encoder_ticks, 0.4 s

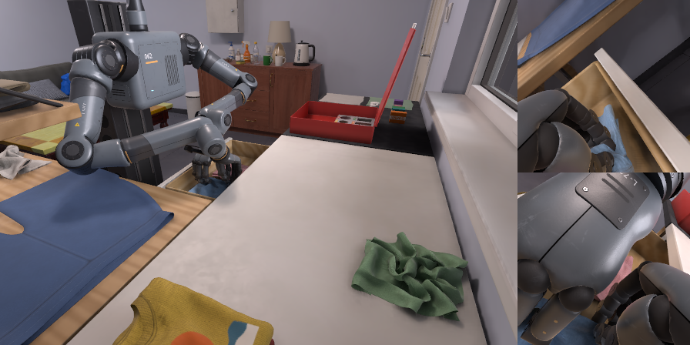R joints 9 43 -31 121 68 -72 -44, 423 -106 702, 0 1 -100, 4 100 1, 0, tips 18 48 119, 25 60 124, 6 56 124, -13 53 121. L joints 50 35 -85 119 48 -46 5, 331 -115 700, -2 -1 -100, 3 100 -1, 0, tips 17 -47 120, 25 -62 125, 6 -60 123, -13 -56 121. Torso joints 553. Base. Camera 849 -876 1199, -33 82 -47, 93 37 0
2156,2541,1692,3420,2818,1228,1552,0,18,48,119,25,60,124,6,56,124,-13,53,121,2612,2451,1083,3407,2598,1521,2106,0,17,-47,120,25,-62,125,6,-60,123,-13,-56,121,553,0,0,2048

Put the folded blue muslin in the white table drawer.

2161,2527,1674,3411,2800,1235,1558,0,22,71,106,23,40,116,6,47,120,-13,53,121,2606,2465,1078,3412,2595,1529,2099,0,22,-70,107,23,-41,116,6,-52,120,-14,-57,121,553,0,0,2048
